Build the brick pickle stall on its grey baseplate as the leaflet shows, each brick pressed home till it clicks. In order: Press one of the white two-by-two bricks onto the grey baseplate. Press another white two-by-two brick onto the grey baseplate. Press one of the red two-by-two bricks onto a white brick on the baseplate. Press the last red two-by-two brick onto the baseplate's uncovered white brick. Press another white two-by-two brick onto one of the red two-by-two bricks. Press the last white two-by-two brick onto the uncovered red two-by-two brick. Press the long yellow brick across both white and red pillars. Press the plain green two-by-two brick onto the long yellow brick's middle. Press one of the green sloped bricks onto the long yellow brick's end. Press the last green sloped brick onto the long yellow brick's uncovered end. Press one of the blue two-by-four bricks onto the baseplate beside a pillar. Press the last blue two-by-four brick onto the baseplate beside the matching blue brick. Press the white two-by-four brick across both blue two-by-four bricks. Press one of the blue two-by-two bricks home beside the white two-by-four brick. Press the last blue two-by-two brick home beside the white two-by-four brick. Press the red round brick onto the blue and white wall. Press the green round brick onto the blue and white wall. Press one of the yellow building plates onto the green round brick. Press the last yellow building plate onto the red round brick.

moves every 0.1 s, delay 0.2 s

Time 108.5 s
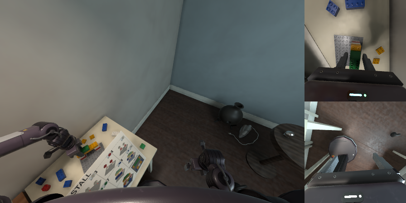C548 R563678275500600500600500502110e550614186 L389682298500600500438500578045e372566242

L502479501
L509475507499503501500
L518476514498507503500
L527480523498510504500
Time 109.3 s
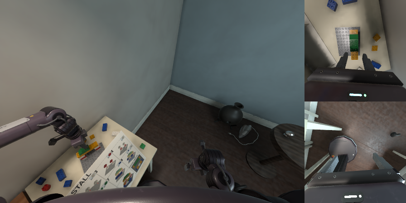C548 R563678275500600500600500502110e550614186 L399669308495600497449500586045e374568250

L549507535498515507500e541501562
L550509533498515507500e549491562
L551510532499515507500e557489557
L551511530499515507500e561498546
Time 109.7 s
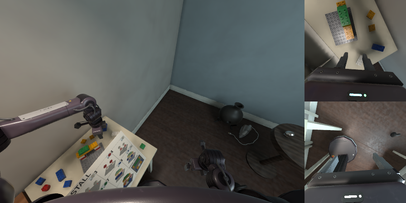C548 R563678274500600500600500502110e550614185 L419670324485599495470500595045e388572275

L553514526499515507500e564509535
L555516520500515507500e566515526
L556517514501516507500e567516518
L555519504501516507500
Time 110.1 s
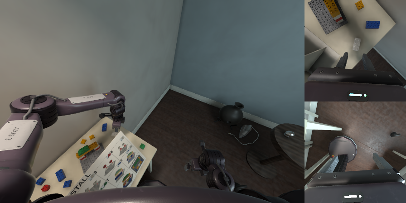C548 R563678274500600500600500502110e550614185 L444677338472596498495501600045e421573298

L553519493501515506500
L547518480502515506500
L540517469502515506500
L531515459502515506500
